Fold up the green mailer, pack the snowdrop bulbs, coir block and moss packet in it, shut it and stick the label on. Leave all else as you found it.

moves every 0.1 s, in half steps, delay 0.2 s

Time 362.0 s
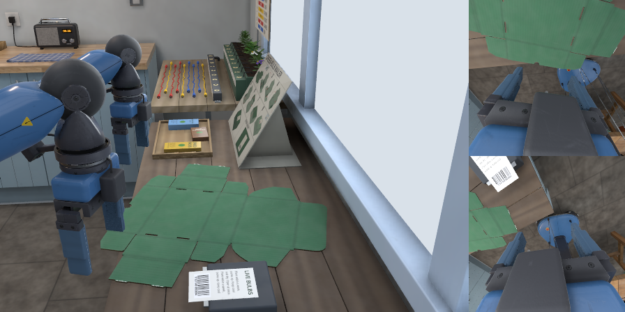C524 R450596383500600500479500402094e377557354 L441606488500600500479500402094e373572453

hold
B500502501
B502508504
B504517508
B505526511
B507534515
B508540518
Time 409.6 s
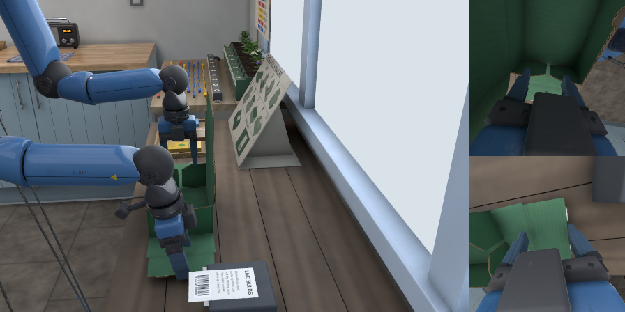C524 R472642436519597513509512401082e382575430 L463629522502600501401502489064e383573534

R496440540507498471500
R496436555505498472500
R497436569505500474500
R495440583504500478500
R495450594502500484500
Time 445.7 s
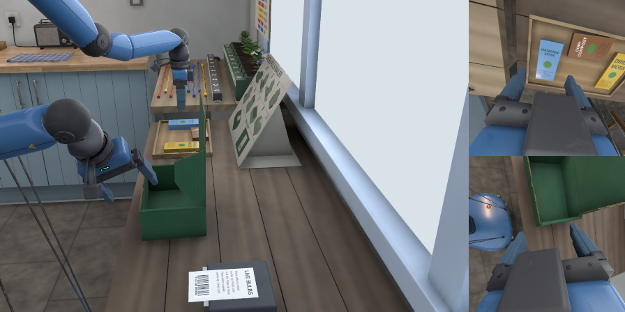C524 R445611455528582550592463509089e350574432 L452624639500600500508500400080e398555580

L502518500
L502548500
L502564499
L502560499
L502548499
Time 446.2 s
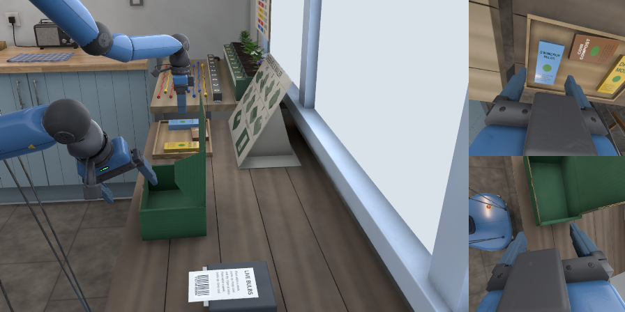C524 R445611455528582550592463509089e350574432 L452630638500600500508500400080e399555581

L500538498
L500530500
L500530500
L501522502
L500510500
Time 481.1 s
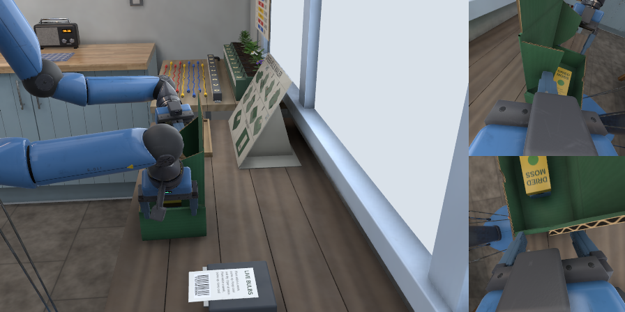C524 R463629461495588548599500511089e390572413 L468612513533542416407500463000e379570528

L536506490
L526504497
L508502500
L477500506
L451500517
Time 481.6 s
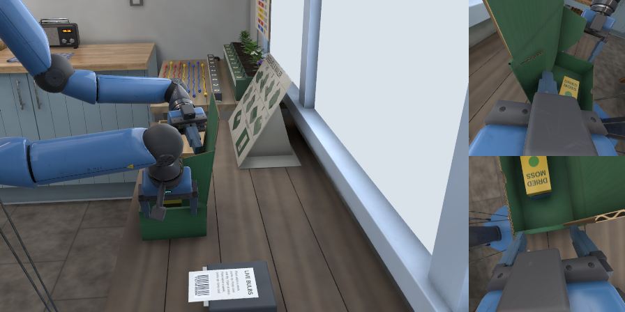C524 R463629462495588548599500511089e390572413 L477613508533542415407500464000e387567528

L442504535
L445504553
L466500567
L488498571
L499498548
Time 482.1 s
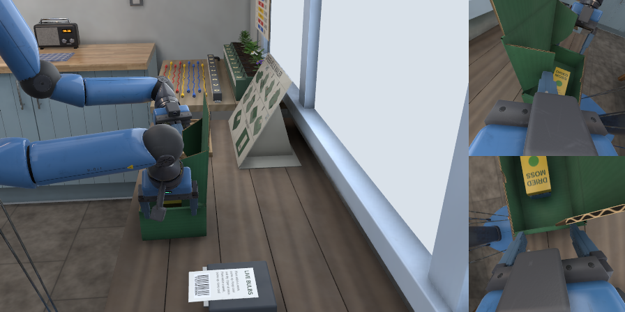C524 R463629461495588548599500511089e390572413 L465613515533542416407500463000e377571528

hold
hold
hold
hold
L501478498520498497540
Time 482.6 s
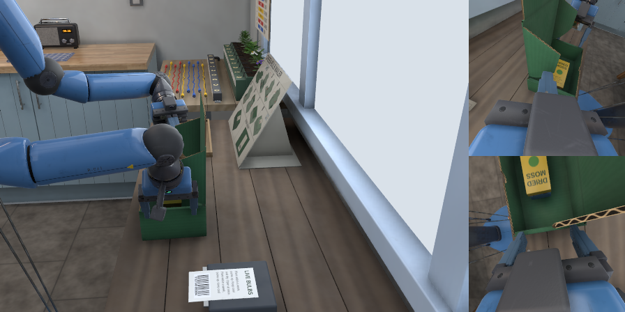C524 R463629461495588548599500511089e390572413 L462612525533542415407500464000e378570532

L498454493538496492540
L497442489547496488540
L501434484556496487540
L506426479562494487540
L517424470565494485529
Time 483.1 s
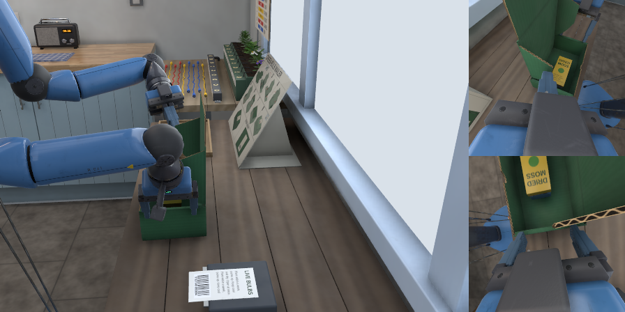C524 R463629462495588548599500511089e390572413 L461604523537559428408514463002e371573525

L528426460567494484500
L537430452567494484500
L544436448563494485500
L552448450553494488500
L557462454543494489500
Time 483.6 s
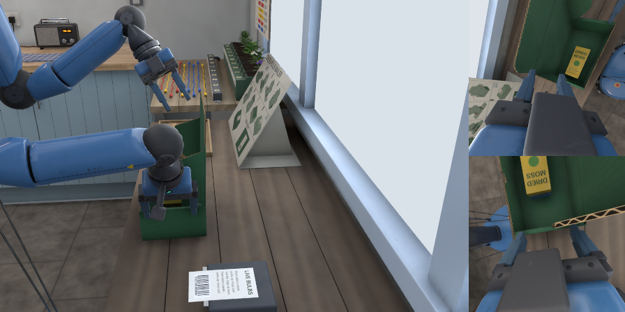C524 R463629462495588548599500511089e390572413 L466583514551583477414546477045e368574516

L557486462524498494500
L551512475509500498500
L527530487
L499538496
L484540499
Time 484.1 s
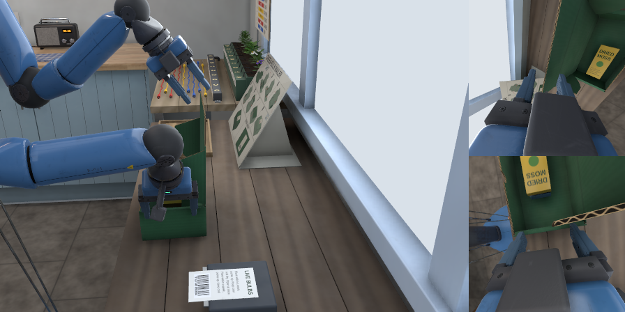C524 R463629461495588548599500511089e390572413 L479576502557582506418557491045e380571509

L482538499
L492524498
hold
L504508501
hold
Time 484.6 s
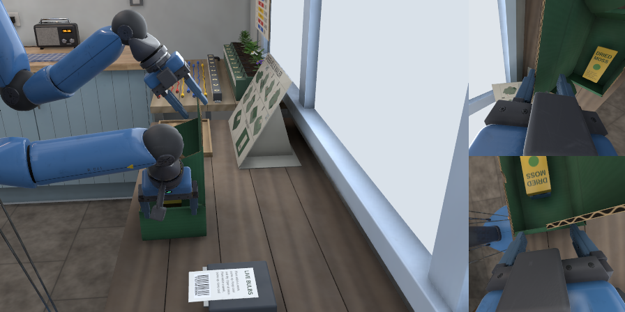C524 R463629461495588548599500511089e390571413 L477584502558581506419558491045e373573509

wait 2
L504504501499500502460
L504504501500500500460
L504504501500500500460
hold
L504506501499500502461
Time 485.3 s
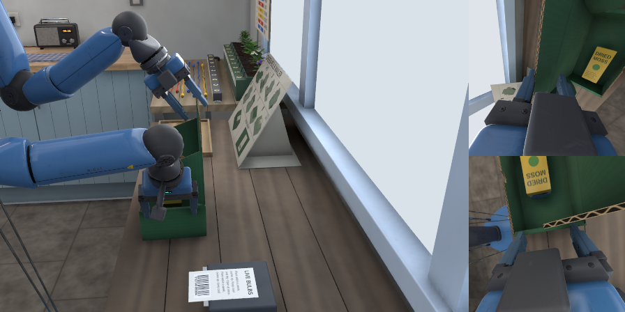C524 R463629461495588548599500511089e390572413 L477584501558582506419558491046e373573510

hold
hold
hold
L504504501
L498502501
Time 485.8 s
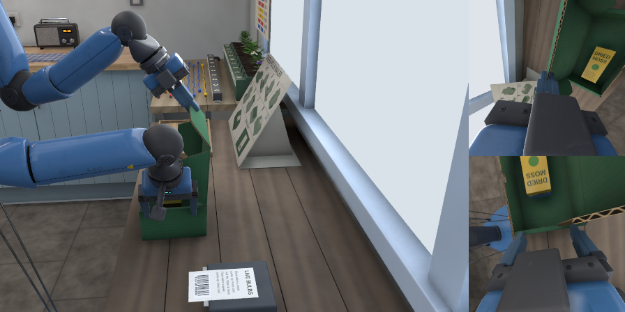C524 R463629461495588548599500511089e390572413 L476584501557582506419557491003e373573510

L502508501502500486500
L516518502505500460500
L524526505506498441500
L524532505506498435500
L519532505506500441500
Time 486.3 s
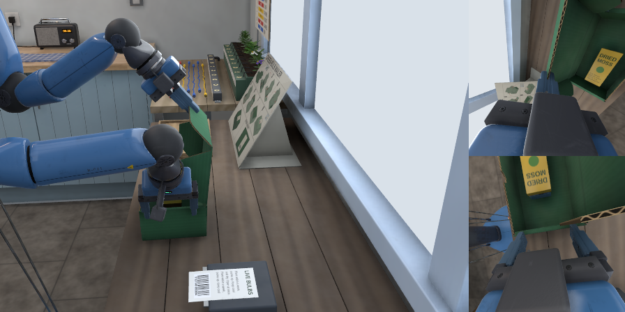C524 R463629461495588548599500511089e390572413 L477586501568573507427568492002e365575511

L513526504504500455500
L513520504503500468500
L513518506504498472500
L511518505504500472500
L509516505503500476500
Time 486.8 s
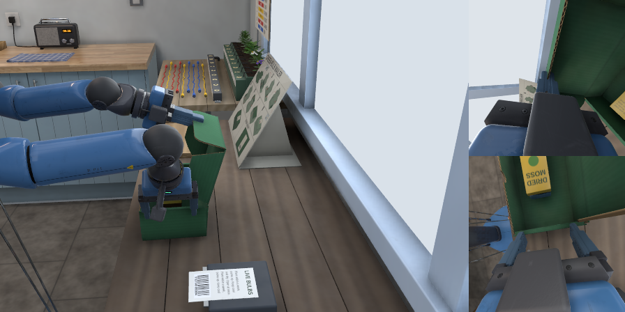C524 R463629461495588548599500511089e390572413 L480592502595531510469595496002e347576514

L507514504502500480500
L508514502501500482500
L509514505501500484500
L509514505501500484500
L509514505502500484500
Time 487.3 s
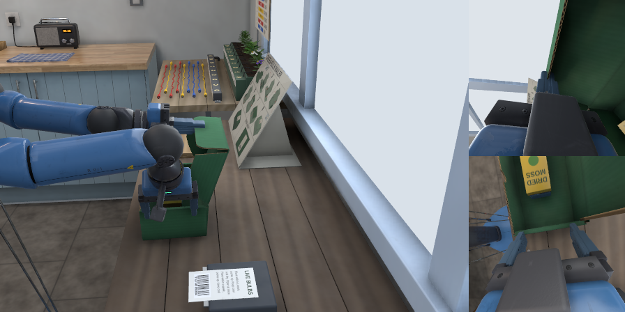C524 R463629461495588548599500511089e390571413 L481595502599508511492600499002e347576514

L509516505502498480500
L511518505501498473500
L511520505502498470500
L509518505503500474500
L508512502500500485500
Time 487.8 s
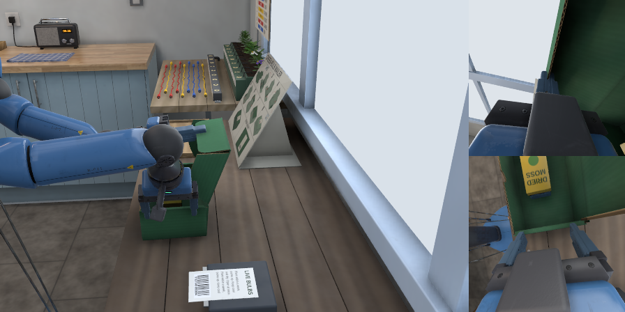C524 R463629461495588548599500511089e390572413 L482597502598486510514599501002e352576513

L503506503
L493496504498498514500
L484488504497498526500
L479486502498498530500
L479486502496498528500
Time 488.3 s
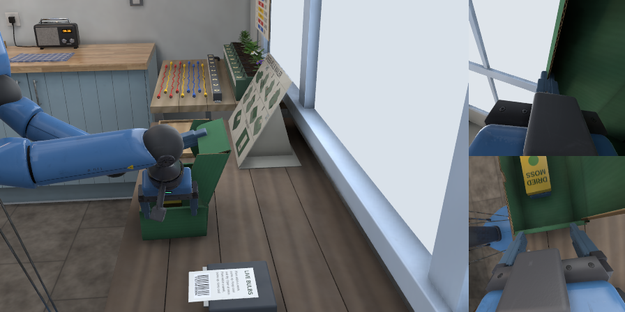C524 R463629461495588548599500511089e390572413 L482598502597477510523597503002e356576512

L480488503497500524500
L484490504498500522500
L484490504498500520500
L484490504498500520500
L484488504498500520500
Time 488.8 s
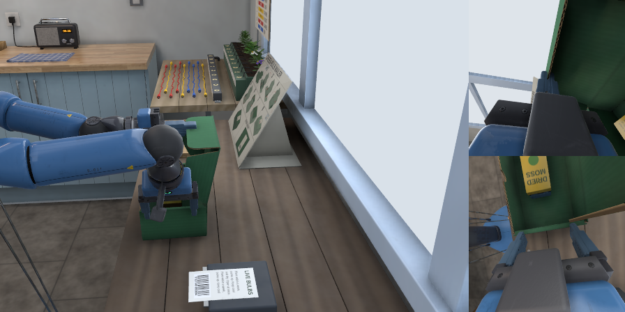C524 R463629461495588548599500511089e390572413 L476594501599502511498600500002e342576515

L482488503498500522500
L478488504496500528500
L472488502498500530500
L479492502498500522500
hold
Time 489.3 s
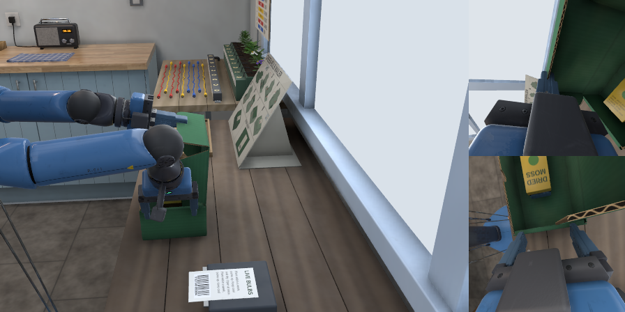C524 R463629461495588548599500511089e390572413 L470591500596524510476597497002e337575517

hold
L503502503
hold
hold
hold
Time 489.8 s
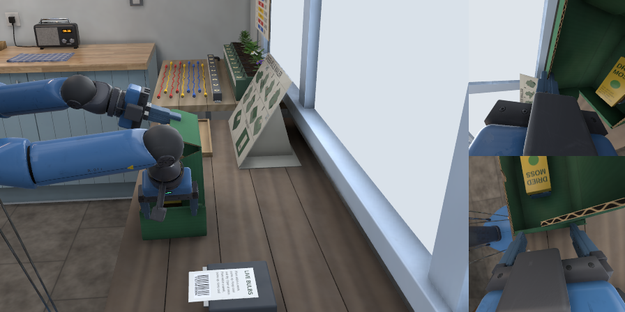C524 R463629461495588548599500511089e390572413 L467590500594534510467594496002e336575518

hold
L504502501
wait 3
L504502501500500500540
L504502501500500500540
L502502501500500500540
L502502501499500502540
L504502501499500502540
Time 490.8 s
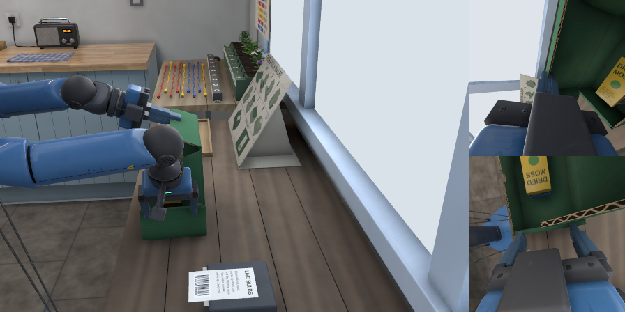C524 R463629461495588548599500511089e390572413 L467590500594533510467594496002e336575518

L504500501500500500529
hold
hold
L496498501
L473490499499500502500
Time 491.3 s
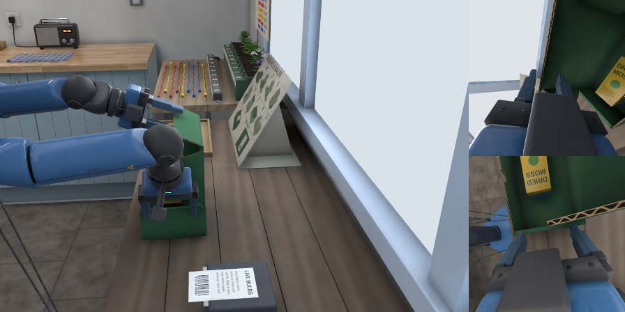C524 R463629461495588548599500511089e390572413 L467590500594533510467594496042e336575518

L459476499500500508500
L463460500497498524500
L479454500497498541500
L502458499495500553500
L527470499494502559500
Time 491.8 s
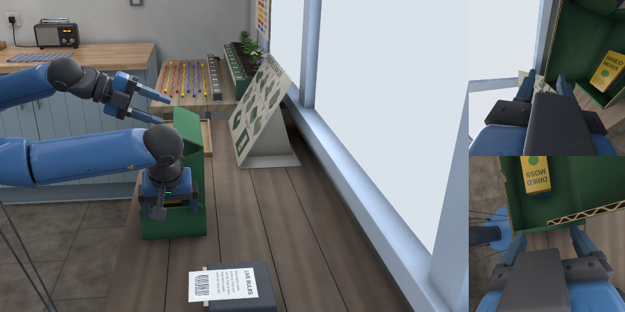C524 R463629461495588548599500511089e390572413 L458583500589545510456589494045e332574520

L558492502494502559500
L579512506494502557500
L587518510494500557500
L574514509496500549500
L542506506498500529500
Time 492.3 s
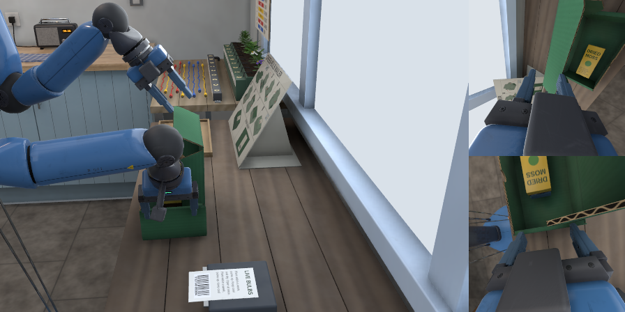C524 R463629461495588548599500511089e390572413 L470580500555584505417555491045e367574510

hold
hold
hold
hold
hold
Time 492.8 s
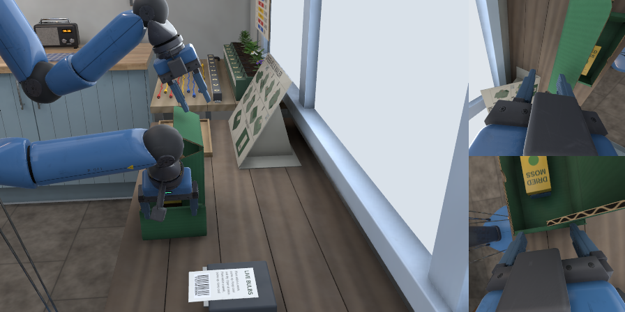C524 R463629461495588548599500511089e390572413 L477581502539592504408539490045e387568508

L506502502
hold
L504502501
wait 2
L492516498
L482530497500498500500
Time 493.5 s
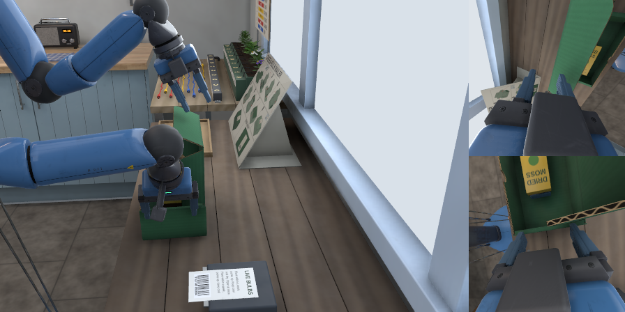C524 R463629461495588548599500512089e390572413 L478581502539592504408539490045e387568508

L476534497
L476532497
L480534498
L482538499
L482538499
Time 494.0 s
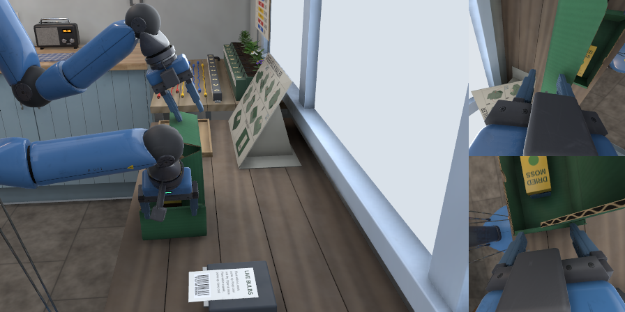C524 R463629461495588548599500511089e390572413 L473587501539592504409539490045e380571509

L482538499
L480540498500500494500
L474542497502500484500
L464542496503500474500
L455542496503500468500
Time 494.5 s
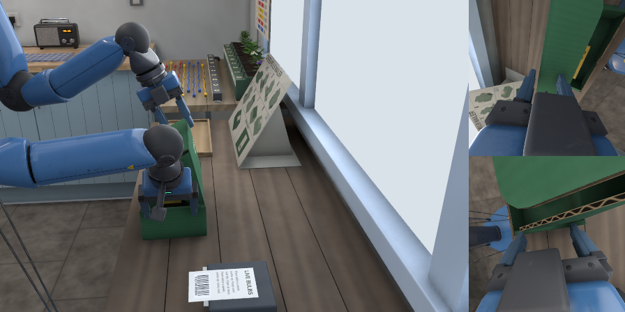C524 R463629461495588548599500512089e390572413 L467597500541591504409541489045e370574510

L459542497504500464500
L465540498504500464500
L470542498504500466500
L473542499503500468500
L480542498503500474500
